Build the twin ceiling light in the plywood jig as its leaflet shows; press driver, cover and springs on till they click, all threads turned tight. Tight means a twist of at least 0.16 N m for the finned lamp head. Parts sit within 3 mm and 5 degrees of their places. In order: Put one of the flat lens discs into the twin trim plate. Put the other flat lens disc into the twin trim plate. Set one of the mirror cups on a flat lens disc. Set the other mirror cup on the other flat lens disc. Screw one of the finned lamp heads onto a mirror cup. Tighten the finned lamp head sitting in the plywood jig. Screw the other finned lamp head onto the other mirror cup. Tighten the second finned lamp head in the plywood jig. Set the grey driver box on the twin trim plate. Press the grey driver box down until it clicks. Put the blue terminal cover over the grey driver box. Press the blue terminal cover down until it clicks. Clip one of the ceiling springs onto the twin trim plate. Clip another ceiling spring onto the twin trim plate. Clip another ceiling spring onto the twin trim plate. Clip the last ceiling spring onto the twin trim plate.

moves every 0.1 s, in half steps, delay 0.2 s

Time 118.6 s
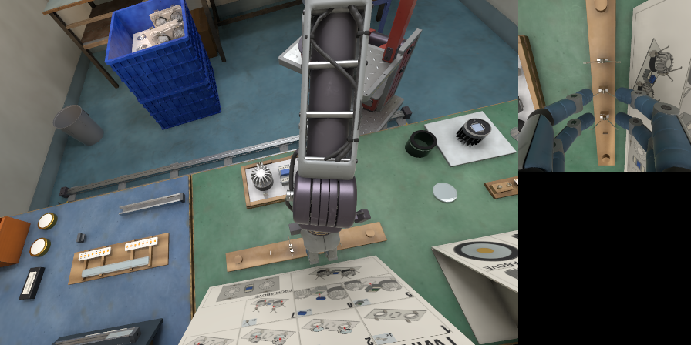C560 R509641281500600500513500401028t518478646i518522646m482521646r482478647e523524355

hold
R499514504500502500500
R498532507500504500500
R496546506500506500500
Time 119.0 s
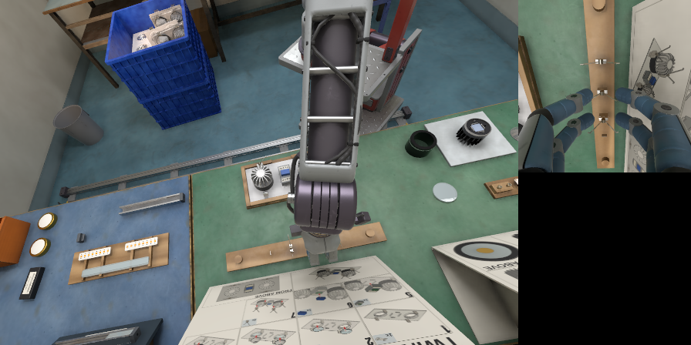C560 R509642281500600500513500401028t518478646i518522646m482521646r482478647e523524355

R492548503
R483542500500502500500
R478534497
R482526498
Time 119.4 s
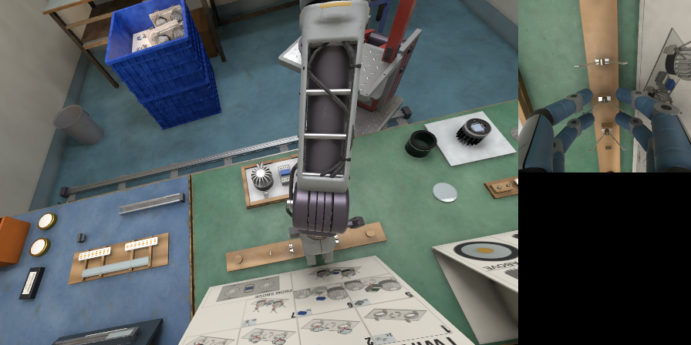C560 R507652282500600500510500400028t518478646i518522646m482521646r482478647e521529352

R491522499
hold
hold
R500500500
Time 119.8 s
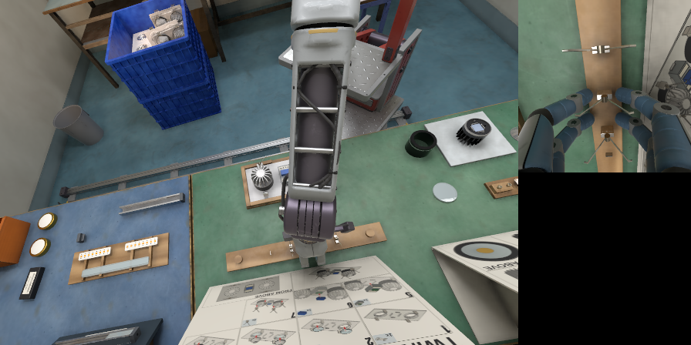C560 R505656281500600500510500400028t518478646i518522646m482521646r482478647e519532350

hold
Rt500501500i500499500r500502500
Rt500504500i500496500m500496500r500505500
hold
Rt500504500i500496500r500505500
Rt500504500i500496500m500496500r500505500
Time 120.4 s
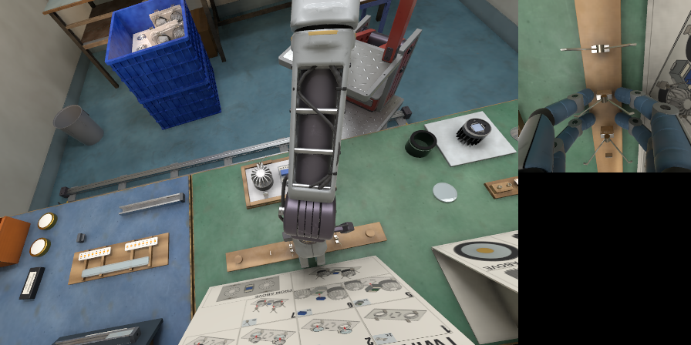C560 R505656281500600500510500400022t518481646i518519646m482519646r482481647e519532350

Rt500504500i500496500r500505500
Rt500504500i500496500m500496500r500505500
Rt500499500i500501500m500496501r500505500
Rr500505500
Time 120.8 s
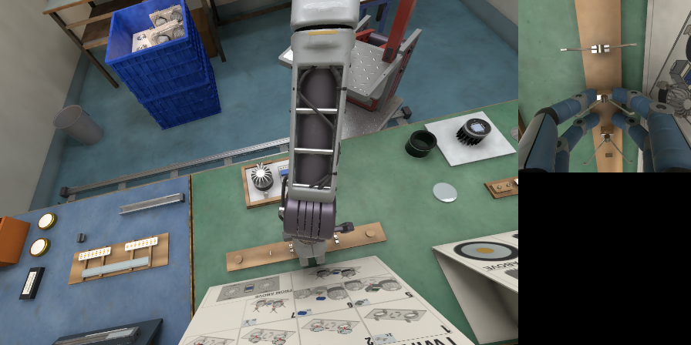C560 R505656281500600500510500400016t518484647i518516647m482515646r482487647e519532350

Rm500496500r500505500
Rm500494500r500505500
Rr500505500
Rm500495500
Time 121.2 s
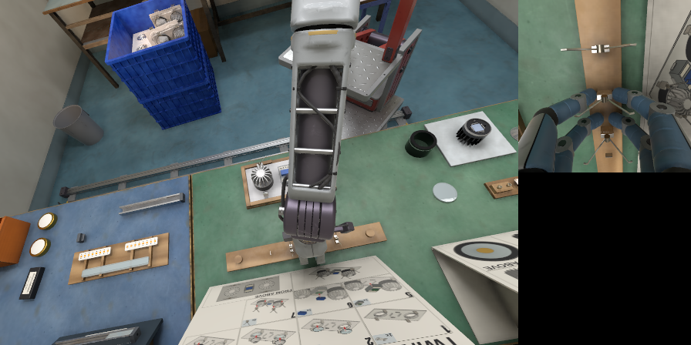C560 R505656281500600500510500400019t518483646i518518647m482511647r482492647e519532350

Rt500501500i500498500m500498499r500502499
Rt500514495i500480492m500481490r500519490
Rt500501500i500499500m500497499r500502499
Rt500505498i500492497m500490496r500510496
Rt500518492i500475488m500473485r500526484
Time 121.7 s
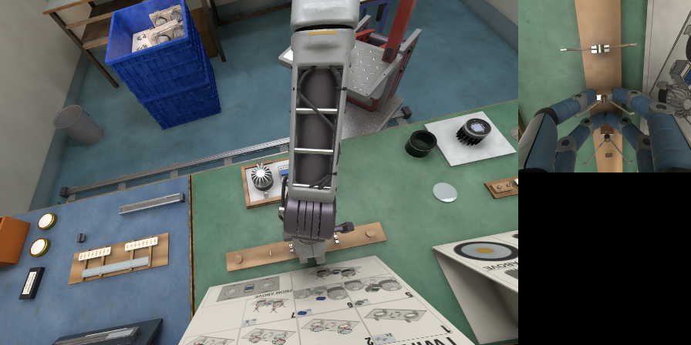C560 R505656281500600500510500400014t518485646i518515646m482507646r482496646e519532350

Rt500530483i500459474m500459469r500540468
Rt500532481i500457470m500457465r500543464
R500498500i500457470m500457465
R500484500
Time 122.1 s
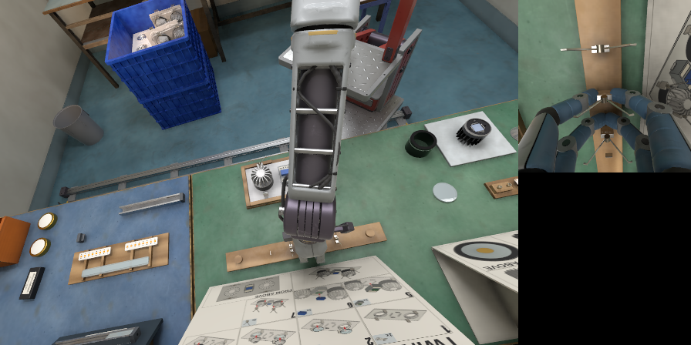C560 R505656281500600500510500400012t518486646i518514646m482506646r482496646e519532350

R500464500
R500442500
R501428502500502500500
R500430513500510500500
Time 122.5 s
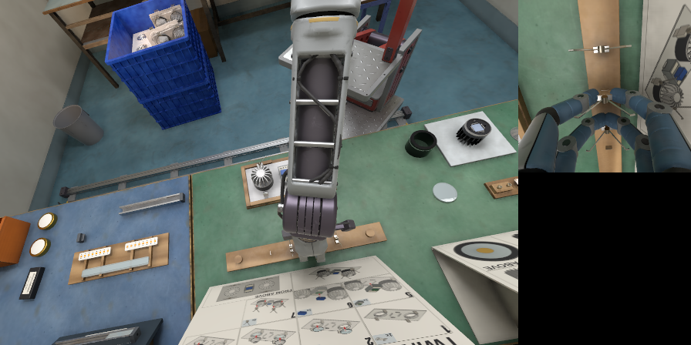C560 R505649281500600500510500400012t518487645i518514645m482506646r482497646e520528353

R501440525500518500500
R502458546500528500500
R504476569500540500500
R506490592500558500500
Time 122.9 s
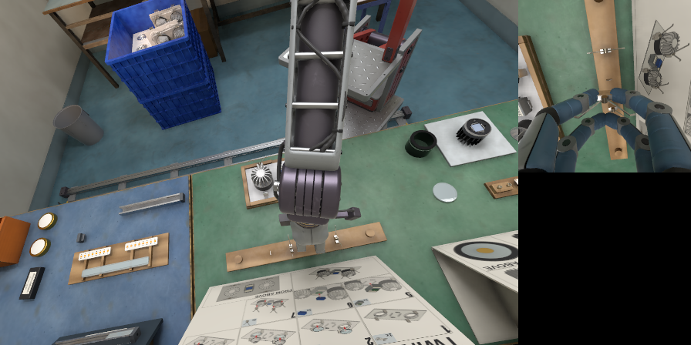C560 R505637287500600500497500400012t518487645i518514645m482506646r482497646e521518361

R507496606500572500500
R506498611502578499500
R506500611502580499500
R507500612500582500500
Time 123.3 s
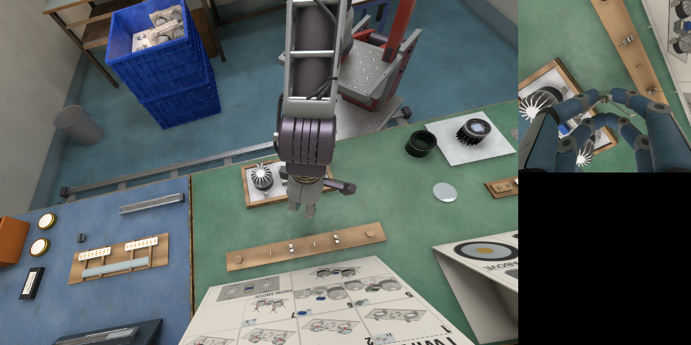C560 R506635308500600500450500414012t518487645i518514645m482506646r482497646e522507373

R507498614500582500500
R505498609502576499500
R505500602502566499500
R504510588502552499500
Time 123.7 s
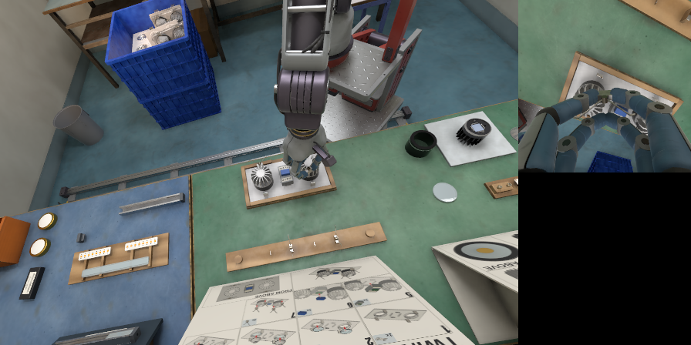C560 R508635332500600500410500456012t518487645i518514645m482506646r482497646e523498387

R504520569500538500500
R504538545500522500500
R503550531503510501500
R501552515
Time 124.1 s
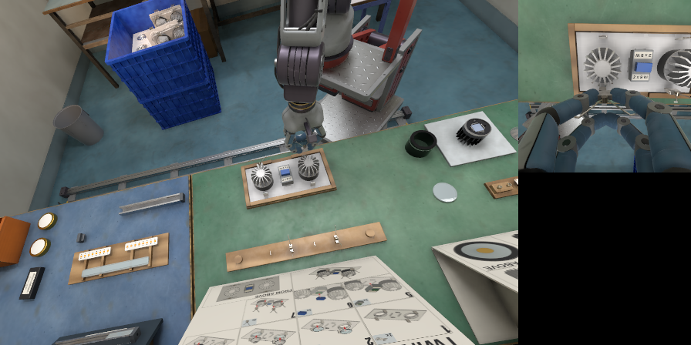C560 R509640348500600499401500485012t518487645i518514645m482506646r482497646e523495392

R499540504500500500500
R500522500
hold
hold
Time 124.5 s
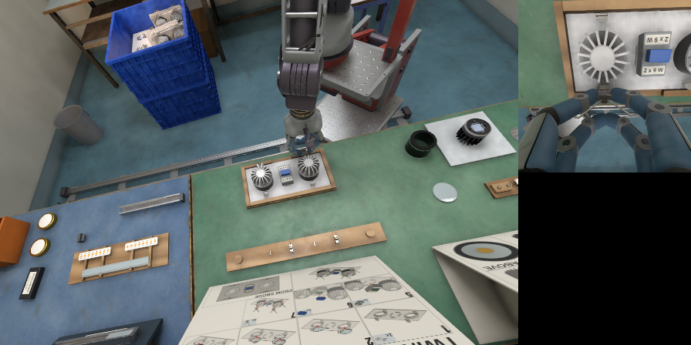C560 R509649350500600500401500486012t518487645i518514645m482506646r482497646e520500385

R500500500
hold
R501504502
R501508502
R501512502
R500510500
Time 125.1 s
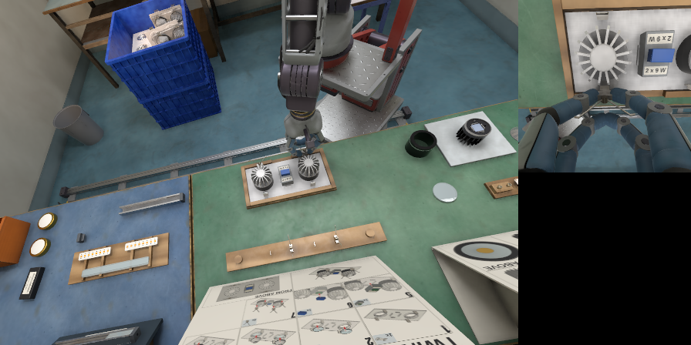C560 R509649350500600500401500486012t518487645i518514645m482506646r482497646e520500384

R500506500
hold
hold
hold
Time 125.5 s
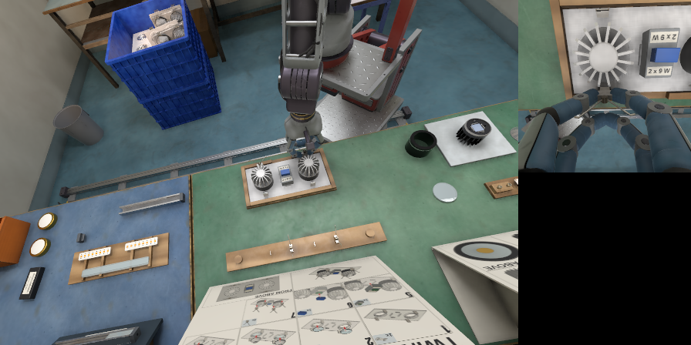C560 R509651350500600500401500486012t518487645i518514645m482506646r482497646e520501383

R500508500
R499516498
R499518498
R500518500
R500518500
R498520501
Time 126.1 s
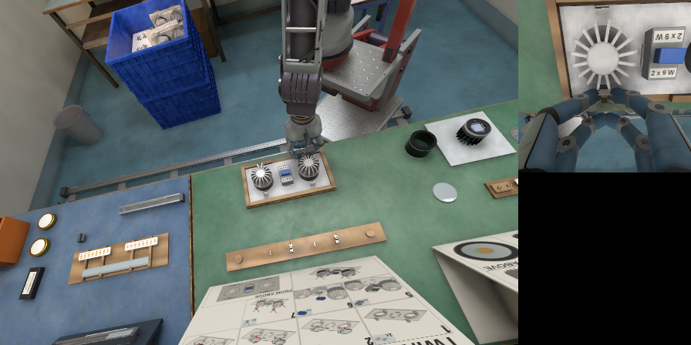C560 R509654350500600500401500486012t518487645i518514645m482506646r482497646e519503380

hold
hold
R500506500
R500498500
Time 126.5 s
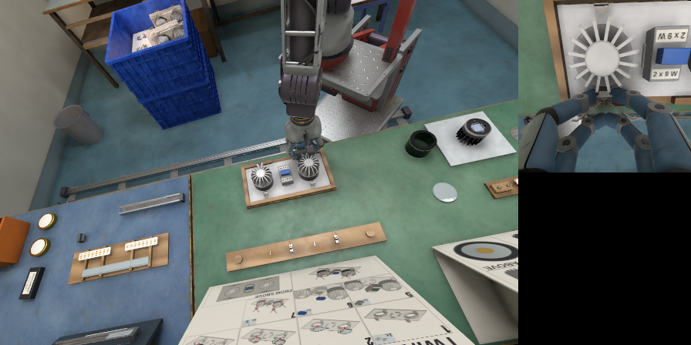C560 R509655350500600499401500486012t518486645i518514645m482506646r482497646e518503379

R500498500
hold
hold
R500498500t500517493i500476489m500475486r500525486
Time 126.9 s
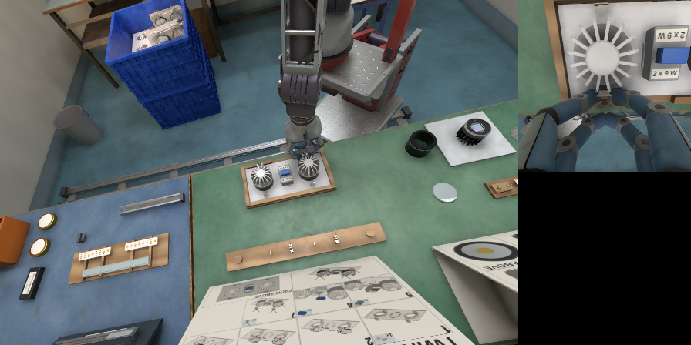C560 R509654350500600500401500486012t518486645i518514645m482506646r482497646e519503380

Rt500501500i500499500m500499500r500501500
Rt500499500i500501500m500501500r500499500
R501498502
R499486509t500500499m500500499r500500499
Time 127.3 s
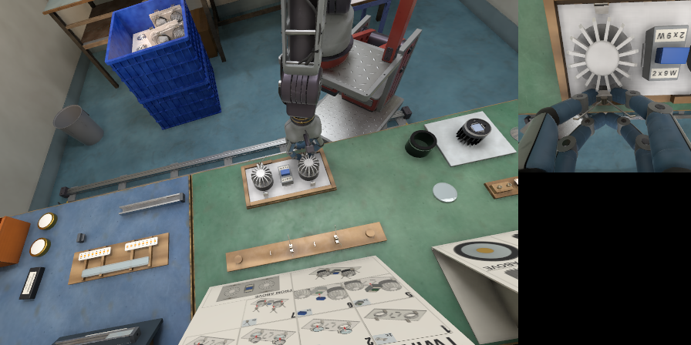C560 R509654350500600500401500486016t518484646i518516646m482508647r482495647e519503380

R497472520t500500499i500500499m500500499r500500499
R496456525t500496499i500503499m500504499r500496499
R497446522t500491500i500508500m500510500r500490500
R498442513t500493501i500507501m500513500r500486500
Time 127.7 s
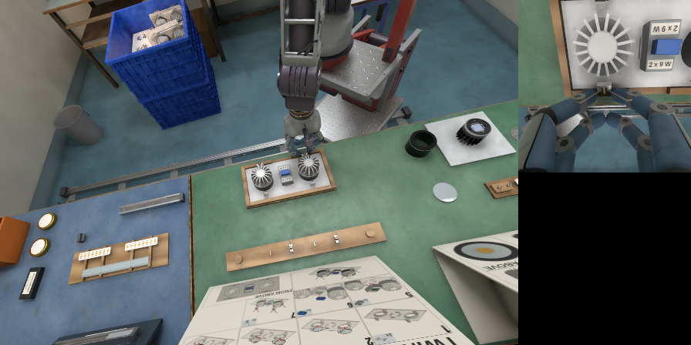C560 R508648353500600500401500486017t518483645i518517645m482509646r482493646e520499386

R498446501r500487501
R502460482500496500500t501500501i500500501
R508476463500488500500t501502501m500503501
R513490436502470499500
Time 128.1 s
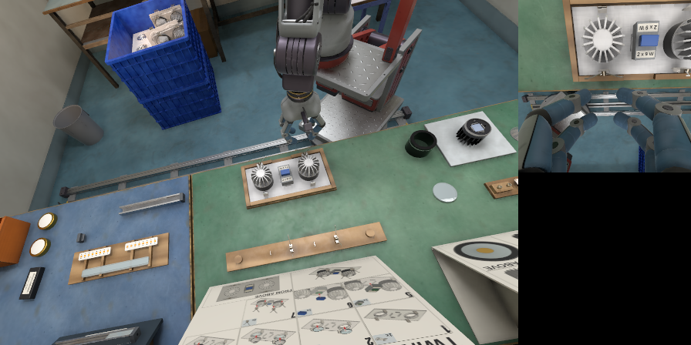C560 R508637353500600499401500485031t518476646i518523646m482521646r482480646e523493397

R517498413500452500500t500501500
R521502394500434500500
R523500387500420500500
R523502387500414500500
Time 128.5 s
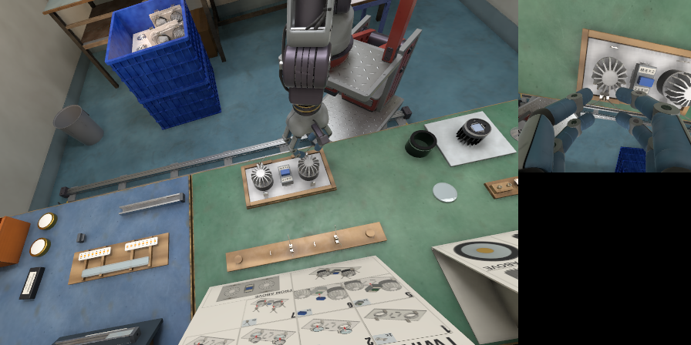C560 R512636336500600500412500453028t519478647i518522646m482522647r482478647e525497389

R523502392499414498500
R523502392499416498500
R522500390499416498500
R524500389498420501500
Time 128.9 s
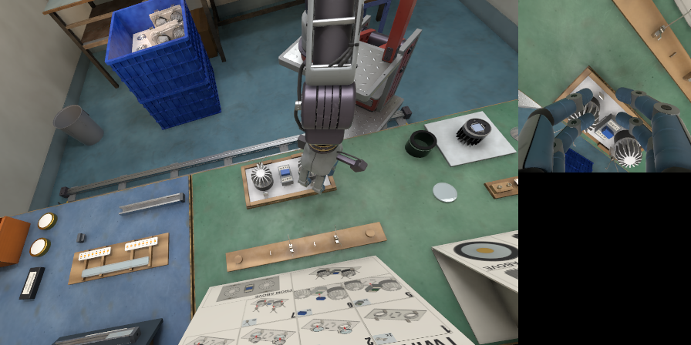C560 R517636312500600501457501410028t519478647i518522646m482522647r482478647e527505375

R523502392498430501500
R520506408499448498500
R514514427499466498500
R510524452498484501500
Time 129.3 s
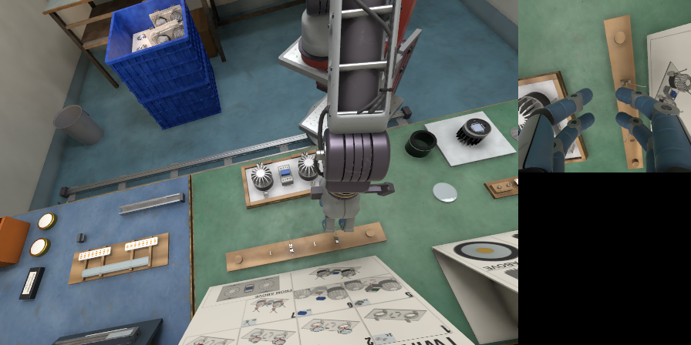C560 R521636290500600501506501400028t519478647i518522646m482522647r482478647e529515362

R506530475498494501500
R503522490
hold
R500500500
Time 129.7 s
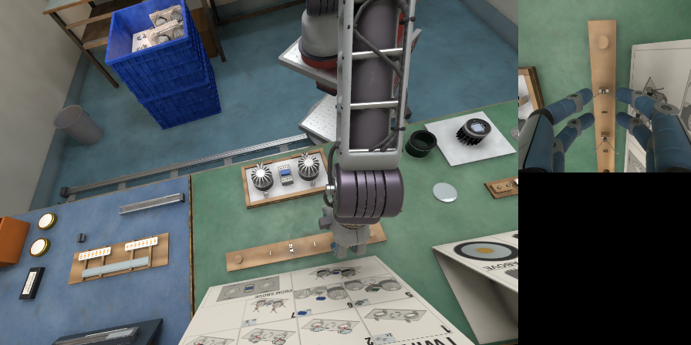C560 R523641283500600500514500401028t519478647i518522646m482522647r482478647e530521357

hold
R498502501500502500500
R499516503
R499530504500504500500
R497544503500504500500
